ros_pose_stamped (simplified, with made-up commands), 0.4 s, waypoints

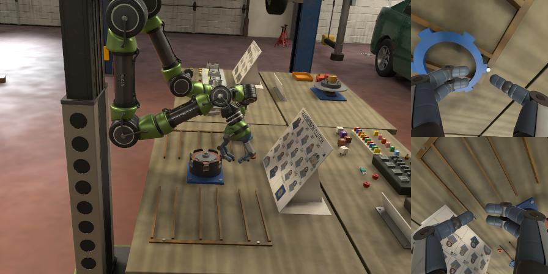R 448 -244 1007, 0 0 -100, -87 50 0, 19, tips 0 -18 130, 12 17 131, -12 18 131. L 517 439 858, -5 11 -99, -38 92 12, 33, tips 0 25 130, 12 -25 131, -12 -24 131. Base. Camera 295 -1529 1650, 3 92 -40, 100 -1 5
right_pose: {position: {x: 0.4483, y: -0.2437, z: 1.0070}, orientation: {x: -0.502, y: 0.865, z: -0.002, w: 0.000}}
right_gripper: {position: 0.0187}
right_thumb: {thumb_x: 0.0000, thumb_y: -0.0183, thumb_z: 0.1297}
right_index: {index_x: 0.0115, index_y: 0.0174, index_z: 0.1307}
right_middle: {middle_x: -0.0115, middle_y: 0.0175, middle_z: 0.1305}
left_pose: {position: {x: 0.5168, y: 0.4389, z: 0.8582}, orientation: {x: 0.194, y: -0.979, z: -0.059, w: 0.012}}
left_gripper: {position: 0.0327}
left_thumb: {thumb_x: 0.0000, thumb_y: 0.0254, thumb_z: 0.1296}
left_index: {index_x: 0.0115, index_y: -0.0245, index_z: 0.1306}
left_middle: {middle_x: -0.0115, middle_y: -0.0242, middle_z: 0.1306}
base: {forward: 0.0000, left: 0.0000, turn_left: 0.000}

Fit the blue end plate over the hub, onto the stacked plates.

right_pose: {position: {x: 0.4490, y: -0.2438, z: 1.0072}, orientation: {x: -0.502, y: 0.865, z: 0.000, w: 0.002}}
right_gripper: {position: 0.0185}
right_thumb: {thumb_x: 0.0000, thumb_y: -0.0184, thumb_z: 0.1296}
right_index: {index_x: 0.0115, index_y: 0.0174, index_z: 0.1306}
right_middle: {middle_x: -0.0115, middle_y: 0.0175, middle_z: 0.1307}
left_pose: {position: {x: 0.5128, y: 0.4413, z: 0.8311}, orientation: {x: 0.194, y: -0.979, z: -0.059, w: 0.013}}
left_gripper: {position: 0.0332}
left_thumb: {thumb_x: 0.0000, thumb_y: 0.0257, thumb_z: 0.1296}
left_index: {index_x: 0.0115, index_y: -0.0248, index_z: 0.1307}
left_middle: {middle_x: -0.0115, middle_y: -0.0250, middle_z: 0.1307}
base: {forward: -0.0001, left: -0.0002, turn_left: 0.000}
